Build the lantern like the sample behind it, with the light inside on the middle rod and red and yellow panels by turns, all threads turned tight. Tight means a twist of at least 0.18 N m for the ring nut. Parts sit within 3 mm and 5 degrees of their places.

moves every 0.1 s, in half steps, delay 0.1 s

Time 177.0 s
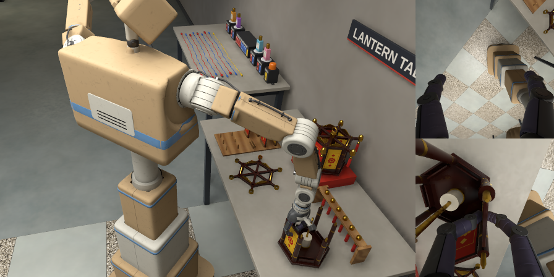C538 R588772450498600499407498464000t500491645i500507646e569649443 L429664610500600500584500446126t500575646i500426647e376589601

hold
Rt500516492i500477488
Rt500506497i500491496
Rt500499500i500501500
Rt500497500i500503500
R498498500t500495500i500504500
Rt500493500i500508500
hold
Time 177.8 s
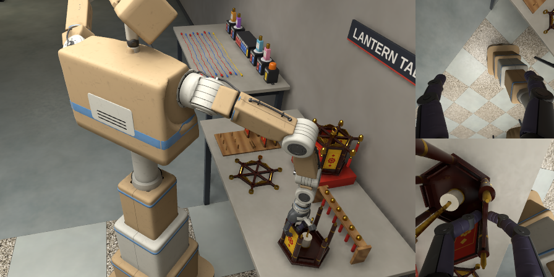C538 R588772450498600499407498464008t500487645i500511646e569649443 L429664610500600500584500446126t500575646i500426647e376589601

Rt500497501
R498494498
R498476498
R498454500t500497500i500504500
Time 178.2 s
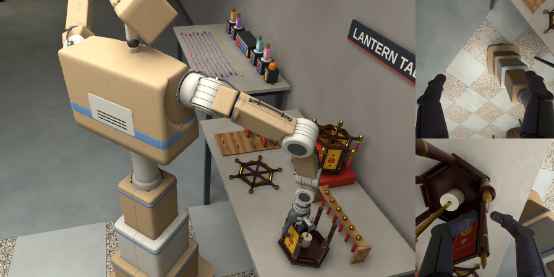C538 R588771450498600499407498464018t500482646i500517646e569649443 L429664610500600500584500446126t500575646i500426647e376589601

R496432501500504500500
R496422501500510500500
R499432504502522500500
R500450512502532500500
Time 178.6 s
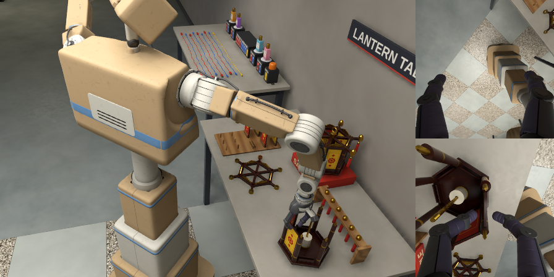C538 R588758450499600500405499468025t500479646i500521646e568639435 L429664610500600500584500446126t500575646i500426647e376589601

R503464524500536500500
R507474533500536500500
R511478541500538500500
R509480543500538500500
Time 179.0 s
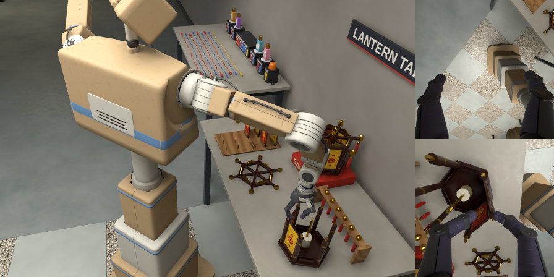C538 R590752456499600500400500494025t500479646i500521646e567636432 L429664610500600500584500446126t500575646i500426647e376589601

R509482543500538500500
R507482543500536500500
R509482543500534498500
R508484539500532498500
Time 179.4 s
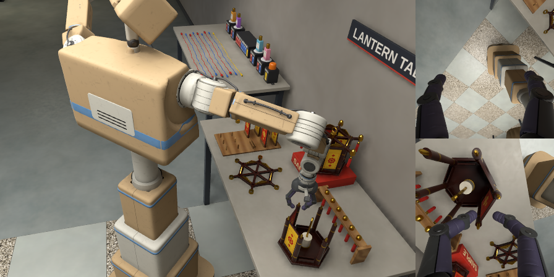C538 R592748465500600501402500521025t500479646i500521646e569636436 L429664610500600500584500446126t500575646i500426647e376589601

R507486531500528500500
R503490522500520500500
R500492512
hold
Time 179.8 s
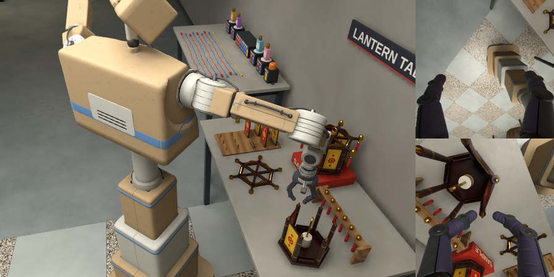C538 R594746471500600500408500538025t500479646i500521646e570637439 L429664610500600500584500446126t500575646i500426647e376589601

R498496498500500500500
hold
hold
B503500504
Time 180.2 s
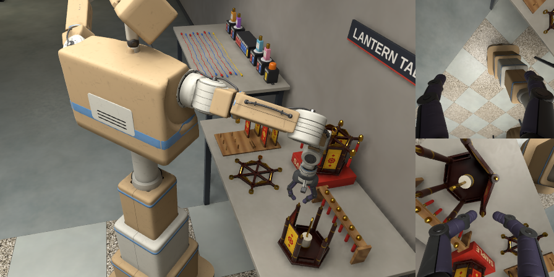C538 R594746471500600500408500538025t500479646i500521646e570637440 L429664610500600500584500446126t500575646i500426647e376589601

B508501512
B515503522
B522504532
R497496505 B528505541
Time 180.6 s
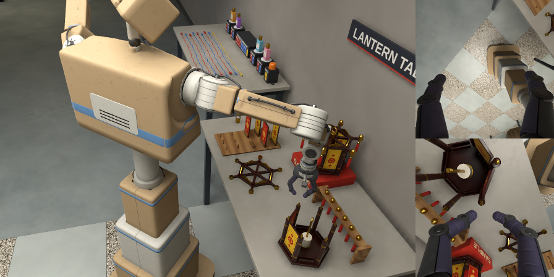C538 R597746482500600501406500534025t500479646i500521646e573637447 L425664612500600500587500450126t500575646i500426647e374589602

B533506548
B537508554
B540509559
B544510564
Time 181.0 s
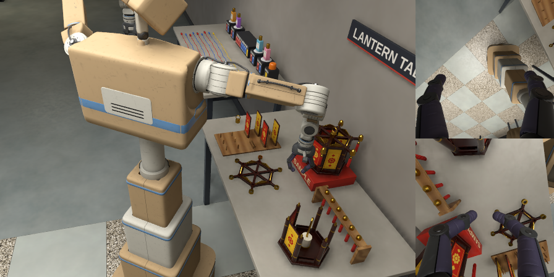C538 R602746518500600500402500520025t500479646i500521646e584637478 L414664623500600500593500463126t500575646i500426647e366589605

B544509565
B545509566
B544509564
B542509561
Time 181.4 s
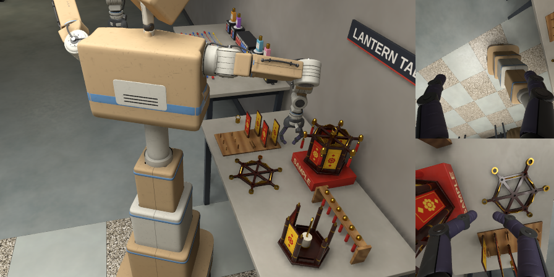C538 R602746567500600500400500501025t500479646i500521646e591637523 L397664634500600500598500481126t500575646i500426647e352589607

B540509559
B536508553
B530506544
B526505538
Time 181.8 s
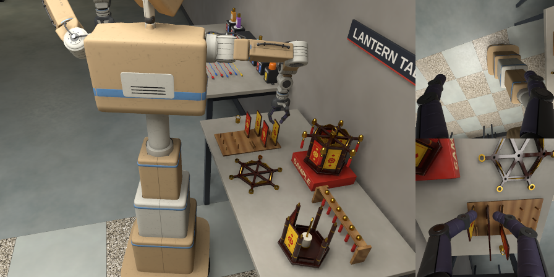C538 R593746607500600500401500485025t500479646i500521646e590637563 L380664641500600500600500497126t500575646i500426647e341589606

B520503529
B514502520
B506501509
hold
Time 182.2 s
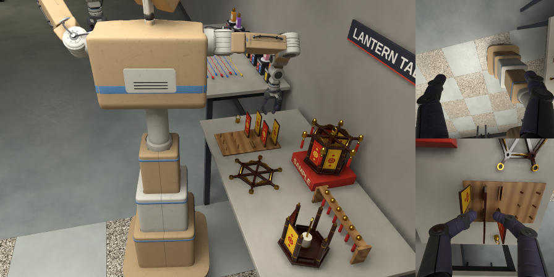C538 R588746626500600500403500478025t500479646i500521646e587637585 L373664643500600500600500505126t500575646i500426647e335589605

hold
hold
hold
hold
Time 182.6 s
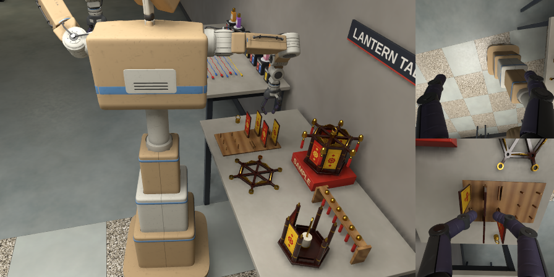C538 R588746625500600500403500478025t500479646i500521646e587637586 L373664642500600500600500505126t500575646i500426647e335589605

hold
hold
hold
R495516505500502500500
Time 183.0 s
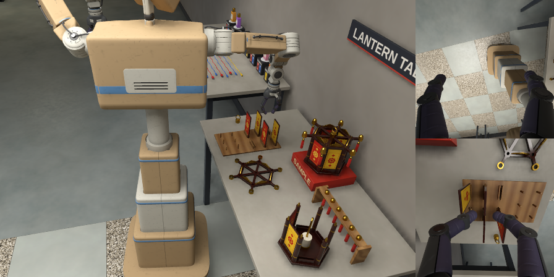C538 R588746626500600500403500478025t500479646i500521646e587637586 L373664643500600500600500505126t500575646i500426647e335589605

R491540516
R491568514
R495586505
R498588498
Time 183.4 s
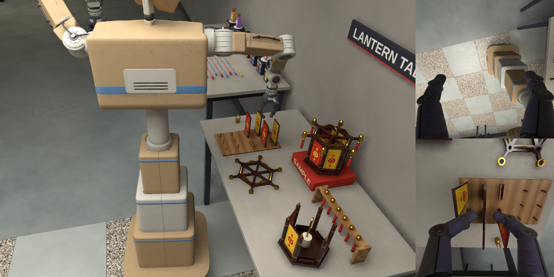C538 R587757628500600500402500479025t500479646i500521646e584642592 L373664643500600500600500505126t500575646i500426647e335589605

R499578496
R499556494
R497540496
R498518498
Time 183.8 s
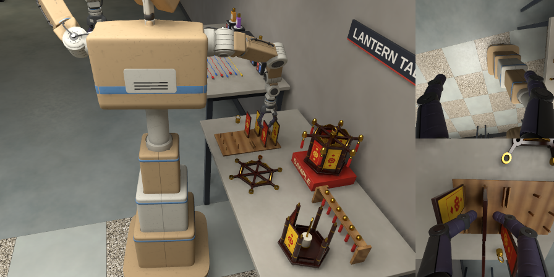C538 R587772628499600500402499479025t500479646i500521646e577654598 L373664643500600500600500505126t500575646i500426647e335589605

hold
hold
hold
R498498498
R498498498500498500500t500505500i500496500
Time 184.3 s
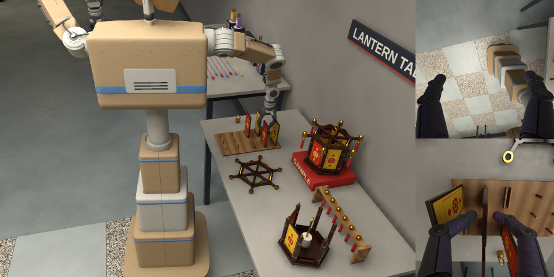C538 R587774628500600500402500479025t500479646i500521646e576657599 L373664643500600500600500505126t500575646i500426647e335589605

hold
Rt500505500i500496500
Rt500505500i500496500
Rt500505500i500496500
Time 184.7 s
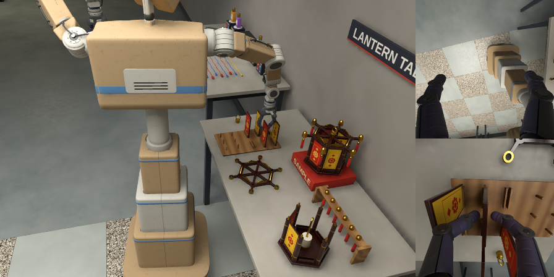C538 R587774628500600500403500478016t500484646i500517646e576657599 L373664643500600500600500505126t500575646i500426647e335589605

Rt500505500i500496500
Rt500505500i500496500
Rt500505500i500496500
Rt500505500i500496500
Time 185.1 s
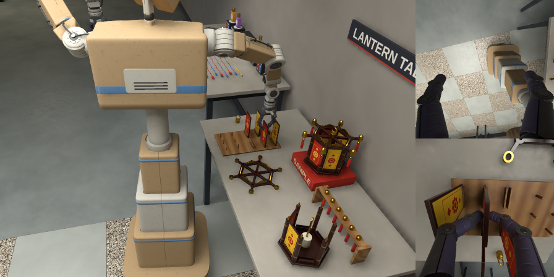C538 R587774628500600500403500478005t500491646i500513646e576657599 L373664643500600500600500505126t500575646i500426647e335589605

Rt500501500i500499500
Rt500507496i500488495
Rt500515492i500477488
Rt500520488i500470482
Ri500471483
R498496498t500519489e498514492
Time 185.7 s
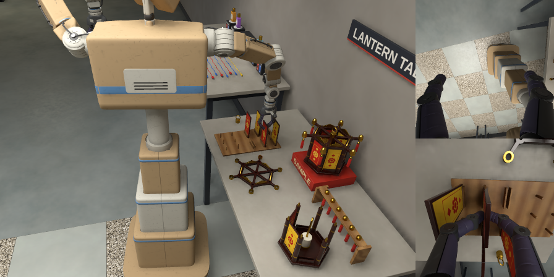C538 R587774628500600500403500478000t500494645i500510646e576657599 L373664643500600500600500505126t500575646i500426647e335589605

Re499520486
Re499522484
Re497520486
Re496520489
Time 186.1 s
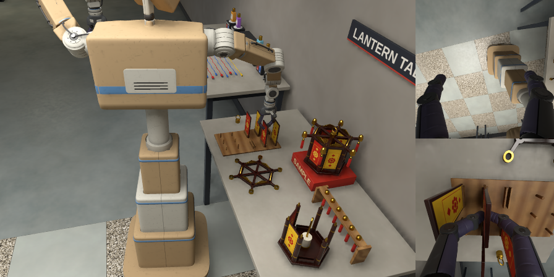C538 R587774628500600500403500478000t500494645i500510646e576659596 L373664643500600500600500505126t500575646i500426647e335589605

Re494520489
Re494522489
Re494522489
Re492522489
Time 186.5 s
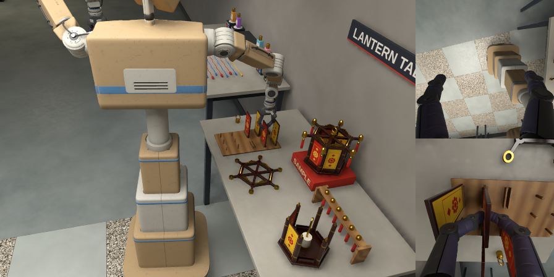C538 R587774628500600500403500478000t500494645i500510646e575663593 L373664643500600500600500505126t500575646i500426647e335589605

Re490522490
R498488498
R498466498e513492485
R498438498
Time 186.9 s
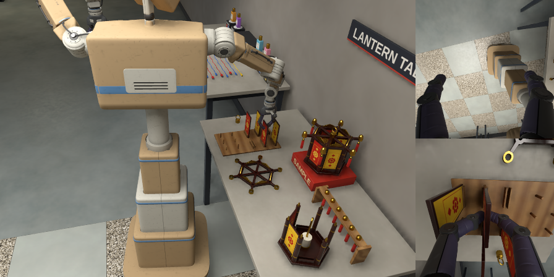C538 R587773628500600500403500478000t500494645i500510646e574666590 L373664643500600500600500505126t500575646i500426647e335589605

R500410498
R500390498
R499384496
R497384496498498500500
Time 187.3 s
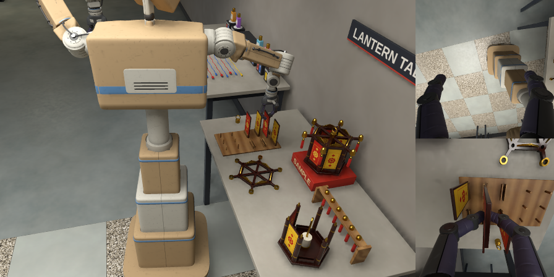C538 R587755628500600500403501478000t500494645i500510646e582656584 L373664643500600500600500505126t500575646i500426647e335589605

R497384496
R501392496498492502500
R507408494498478502500
R513420493498466502500
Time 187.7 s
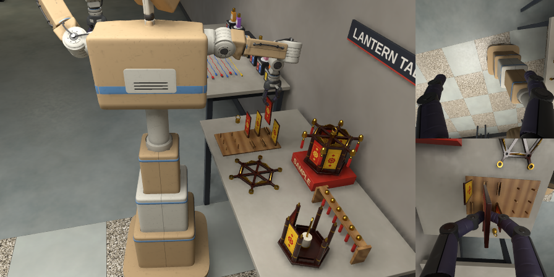C538 R587732628500600500404500473000t500494645i500510646e587642580 L373664643500600500600500505126t500575646i500426647e335589605

R521430492498462502500
R528430488500460502500
R530430488500460502500
R528436488498464502500
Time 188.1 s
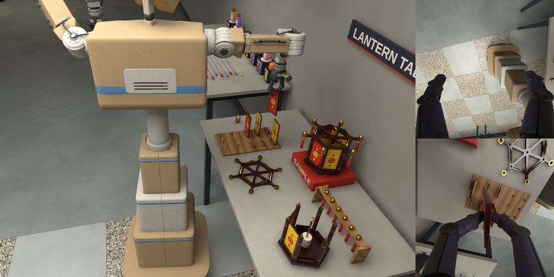C538 R592718627500600500415499447000t500494645i500510646e589632578 L373664643500600500600500505126t500575646i500426647e335589605

R524446489498470502500
R518456490500476500500e502486498
R517460492500478500500e498468502 Le505498503
R512464491498480500500e497458505
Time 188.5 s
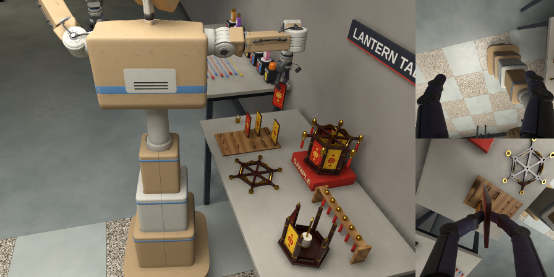C538 R598708626499600500428499431000t500494645i500510646e589626576 L373664643500600500600500505126t500575646i500426647e335589605

R511466492498480500500e495458507
R504474497e497474505
hold
hold
